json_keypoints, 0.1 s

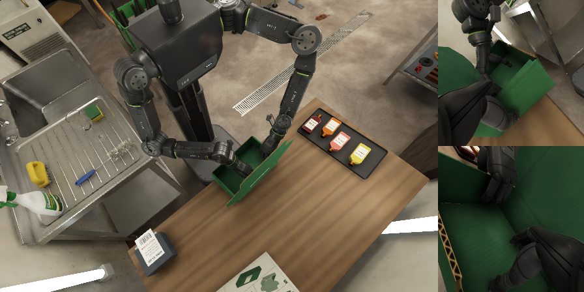R 459 -69 14, 3 -3 -100, 90 43 2, 75, tips 17 -5 104, 18 82 105, 2 83 105, -11 83 102, -23 82 89. L 459 74 28, 10 3 -99, -4 100 2, 4, tips 13 -32 103, 18 -49 104, 4 -49 105, -11 -50 101, -24 -49 92. Base. Camera 664 -282 945, -38 21 -90, 65 75 -10
{"right": {"points": [454.7, -65.6, 133.7, 415.7, -89.3, 13.0, 501.5, -48.1, 14.7], "thumb": [17.2, -5.1, 104.2], "index": [17.7, 82.4, 105.5], "middle": [2.3, 83.1, 105.2], "ring": [-10.6, 82.7, 102.1], "little": [-23.0, 81.8, 89.0]}, "left": {"points": [447.0, 71.2, 147.4, 458.5, 86.3, 28.3, 459.4, 62.1, 27.8], "thumb": [13.0, -32.3, 103.0], "index": [17.9, -49.0, 104.0], "middle": [3.9, -49.3, 104.7], "ring": [-10.5, -50.4, 101.0], "little": [-23.6, -49.4, 91.9]}, "base": [0.0, 0.0, 0.000]}

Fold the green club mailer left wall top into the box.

{"right": {"points": [454.3, -65.9, 122.4, 421.9, -86.8, 1.9, 493.8, -51.5, 3.0], "thumb": [10.7, 3.4, 105.2], "index": [17.7, 82.3, 104.7], "middle": [3.8, 84.9, 105.4], "ring": [-10.6, 82.8, 102.1], "little": [-22.7, 82.2, 89.0]}, "left": {"points": [422.7, 71.3, 141.9, 458.4, 82.9, 27.5, 459.2, 62.9, 27.5], "thumb": [15.0, -50.8, 95.0], "index": [17.3, -44.5, 103.1], "middle": [3.6, -43.7, 102.1], "ring": [-10.4, -49.9, 101.1], "little": [-23.2, -48.3, 91.8]}}
